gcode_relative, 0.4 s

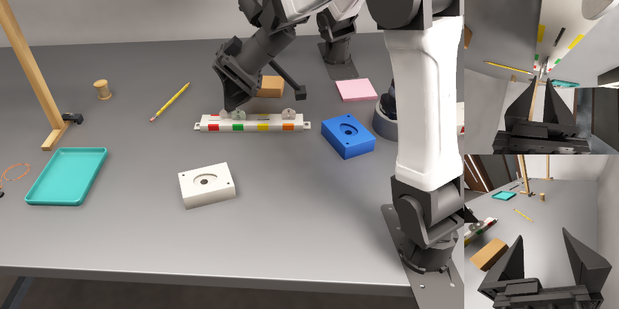R 278 -341 125, 91 32 -25, 36 -92 14, 75. L 334 -45 58, 73 -9 -68, 13 99 0, 20. Camera 296 631 513, 5 -75 -66, -100 1 -9

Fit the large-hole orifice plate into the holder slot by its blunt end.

T2 G91 G1 X0.8 Y-1.9 Z-3.2 A-0.9 B-0.5 C0.2 S20.0
